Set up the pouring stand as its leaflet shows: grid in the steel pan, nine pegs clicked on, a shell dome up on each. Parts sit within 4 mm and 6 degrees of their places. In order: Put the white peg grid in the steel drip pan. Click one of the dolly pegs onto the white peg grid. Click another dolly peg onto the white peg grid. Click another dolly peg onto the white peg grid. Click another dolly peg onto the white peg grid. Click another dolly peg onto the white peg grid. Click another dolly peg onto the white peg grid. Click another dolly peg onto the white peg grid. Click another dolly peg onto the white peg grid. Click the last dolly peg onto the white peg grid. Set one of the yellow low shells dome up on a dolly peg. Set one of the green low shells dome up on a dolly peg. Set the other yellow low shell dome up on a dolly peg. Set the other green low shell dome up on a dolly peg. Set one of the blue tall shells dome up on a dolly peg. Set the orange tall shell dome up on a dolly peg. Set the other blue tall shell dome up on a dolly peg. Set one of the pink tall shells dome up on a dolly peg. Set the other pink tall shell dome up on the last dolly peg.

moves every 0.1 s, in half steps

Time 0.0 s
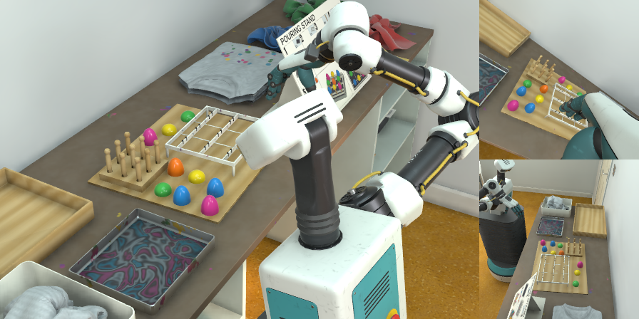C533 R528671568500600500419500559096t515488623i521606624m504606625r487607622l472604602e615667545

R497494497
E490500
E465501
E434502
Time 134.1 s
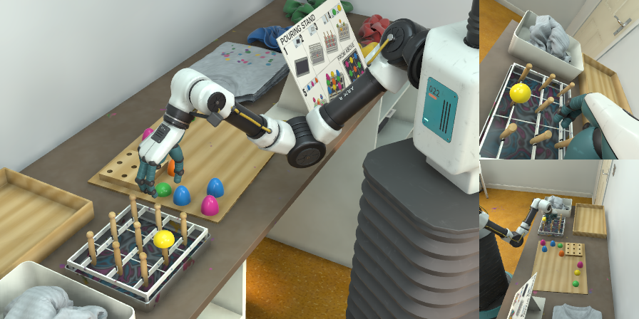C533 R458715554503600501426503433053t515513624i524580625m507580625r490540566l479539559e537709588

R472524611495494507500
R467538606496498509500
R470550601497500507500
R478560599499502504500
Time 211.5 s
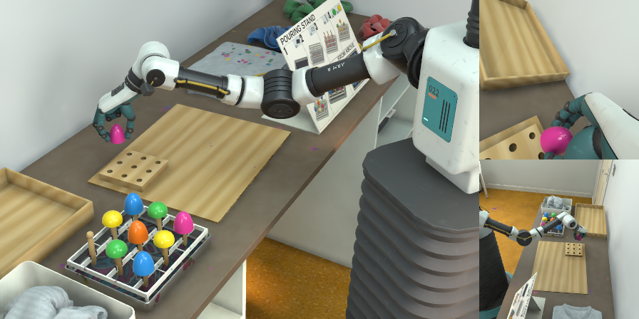C533 R422719608499600500401499486033t515522624i523569626m506570625r490542556l478541551e524689608

R480462386498496500500
R484466385498496498500
R488470384
R492476383498498500500
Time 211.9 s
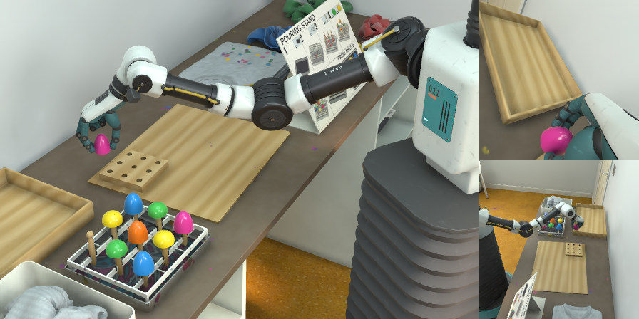C533 R417713586500600498401500483033t515522624i523569626m506570625r490543555l478541551e518686591

R495482380498498500500
R499488379
R503494378500498500500
R509502379
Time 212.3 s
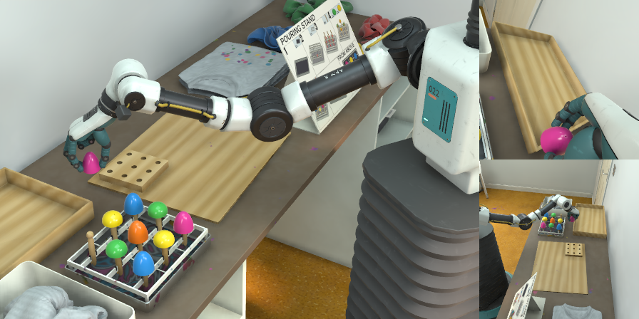C533 R416711562500600497402500482033t515523624i523569626m506570625r490543555l478541551e517683575

R512506380502496500500
R518510379502494500500
R522516382502494502500
R526524387500494502500
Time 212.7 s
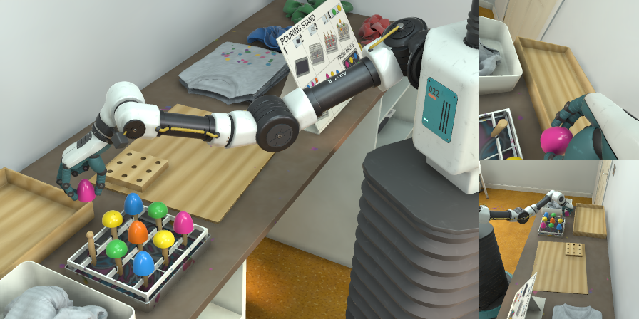C533 R418713539501600499402500479033t515523624i523569626m506570625r490543556l478541551e518681560

R526532398500494502500
R522542425
R516554455502496502500
R508558482
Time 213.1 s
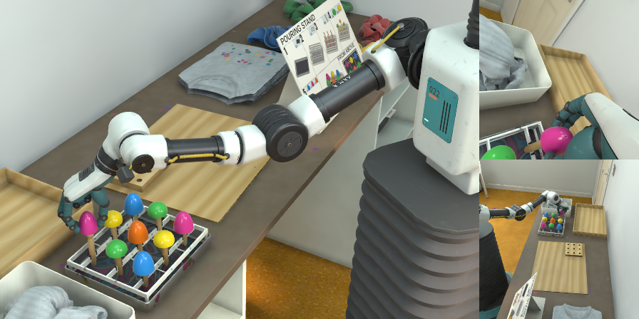C533 R421722524500600500403500476033t515523624i523569626m506570625r490543556l478541551e522681552

R505552495
R504532499
hold
hold
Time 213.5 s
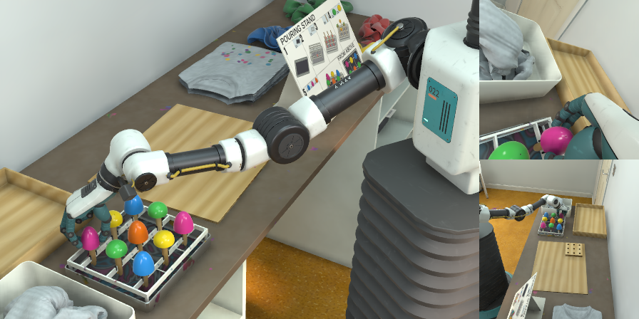C533 R422730523500600500403500475033t515523624i523569626m506570625r490543556l478541551e522681551

hold
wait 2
R504496501
hold
hold
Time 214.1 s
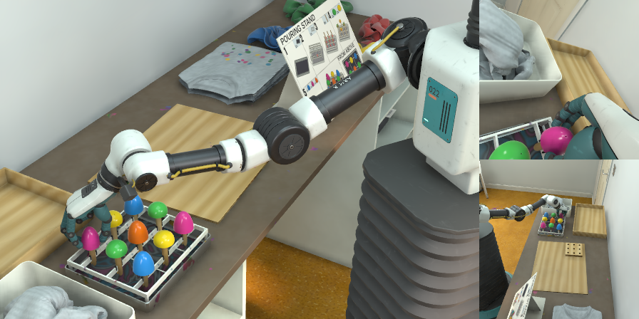C533 R422730523500600500403500475033t515523624i523569626m506570625r490543556l478541551e522682551

hold
R504500499
R504504499
R504506499
R504506499
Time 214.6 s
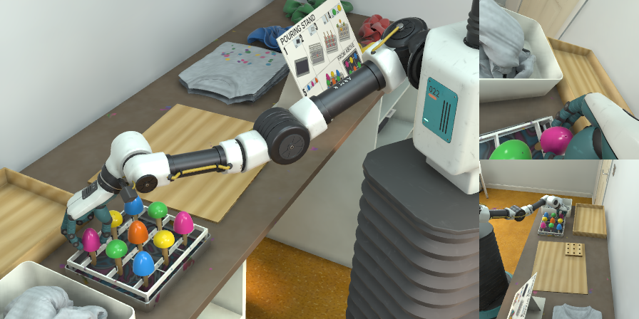C533 R422731523500600500403500475033t515523624i523569626m506570625r490543556l478541551e522682551

hold
hold
hold
Rt500507499i500496499m500497500
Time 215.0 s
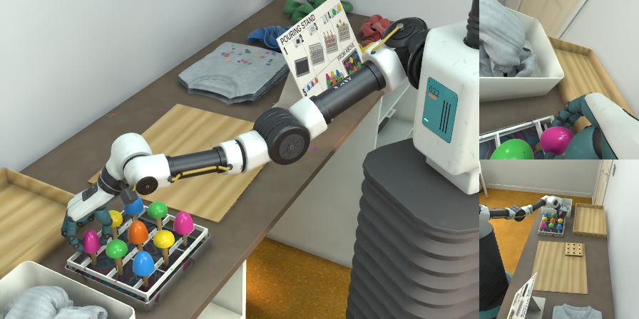C533 R422732523500600500403500475033t515523624i523569626m506570625r490543556l478541551e522682551

Rt500502500i500499500m500499500
Rt500499500i500501500m500501500
Rt500497500i500503500m500503500
Rt500495500i500505500m500505500
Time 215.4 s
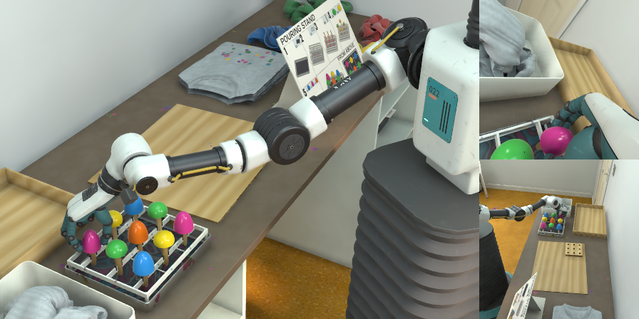C533 R422732523500600500403500475038t514520624i523572626m506573625r490543556l478541551e522682551

Rt500491500i500510500m500509500r500498504l500500503
Rt501494500i500508500m500507500l500499503
Rr500498507l501498506
Rr500500504l500499504
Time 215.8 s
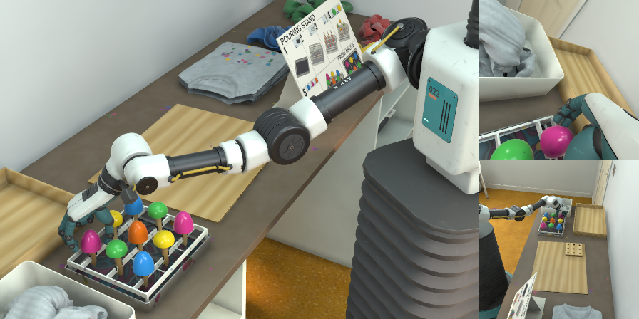C533 R422732523500600500403500475052t515513624i524580626m506580625r490541561l478540556e522682551

Rr500500502l500500503
R504492499r500500502l500500502
R504474499
R504456499r500500502
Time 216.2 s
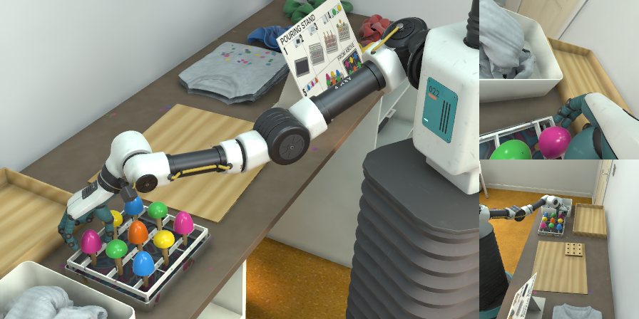C533 R422730523500600500403500475053t515513624i524580626m506580625r490541564l478540558e522682551

R502442500r500500502l501500501
R504436501
R510428506500502498500r500499501
R517426512r500499501
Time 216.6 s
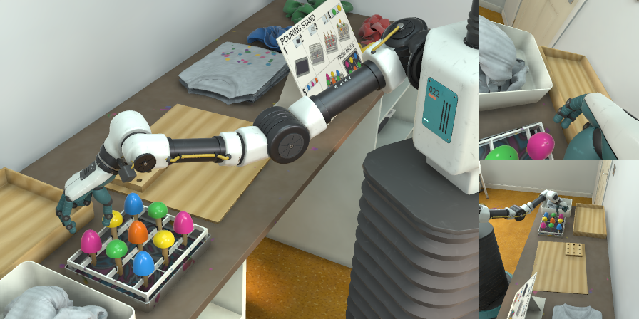C533 R423717523500600500403500476053t515513624i524580626m506580625r490540566l479540559e522681551

R537428528502504498500
R561438542503506497500
R578444552501506496500
R587448556499506496500l500499501
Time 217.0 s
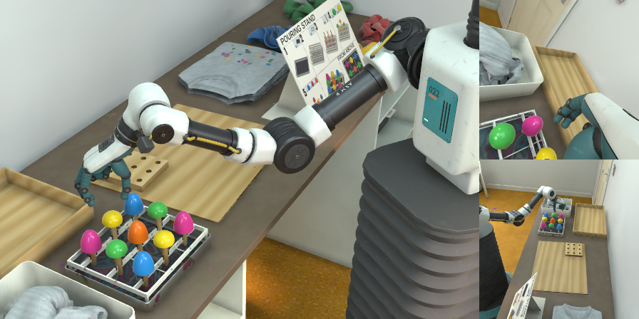C533 R434706532501600500402501479053t515513624i524580626m506580625r490540566l479540559e526689554

R588448560
R586452560500500498500
R581460557500494500500
R575474551500492500500
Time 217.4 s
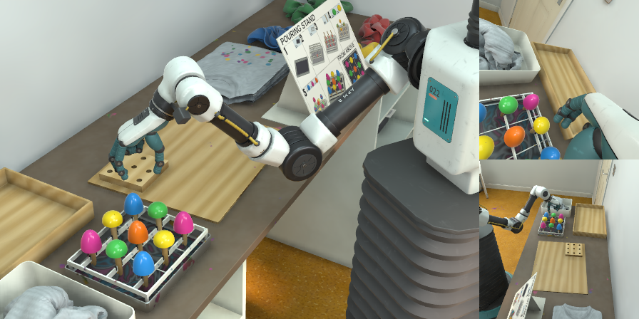C533 R450698543501600499402501479053t515513624i524580626m506580625r490540566l479539560e531700562

R558496540500492500500
R541512526500494500500
R522514514
R511506504
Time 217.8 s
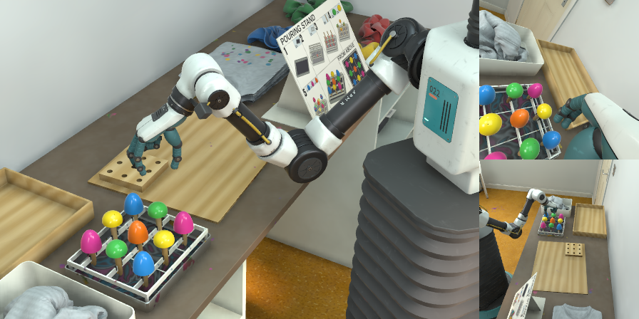C533 R457699548500600499403500475053t515513624i524580626m506580625r490540566l479539560e535706568

R504498499
hold
hold
hold
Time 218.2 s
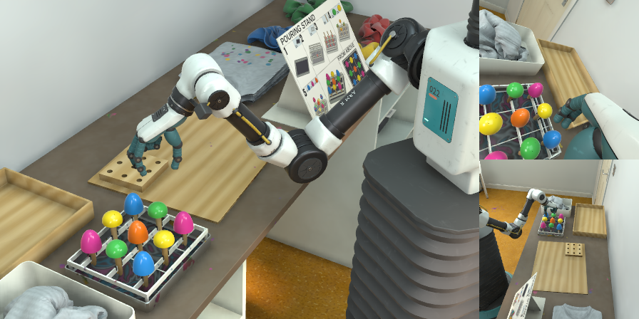C533 R457700547501600499403500475053t515513624i524580626m506580625r490540566l479539560e535706568

hold
hold
hold
hold
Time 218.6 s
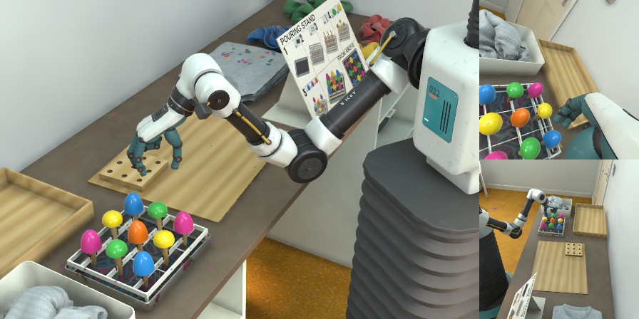C533 R457700547501600499403500475053t515513624i524580626m506580625r490540566l479539560e535706568

hold
hold
hold
hold
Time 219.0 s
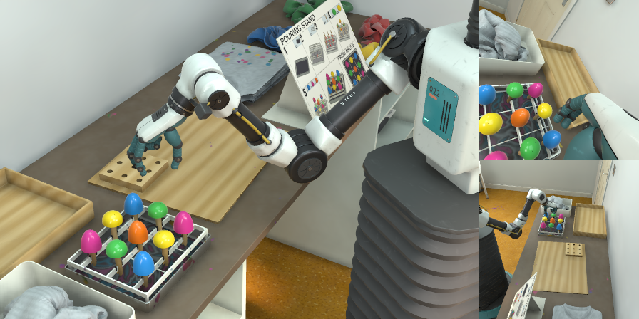C533 R457700547501600499403500475053t515513624i524580626m506580625r490540566l479539560e535706568

done
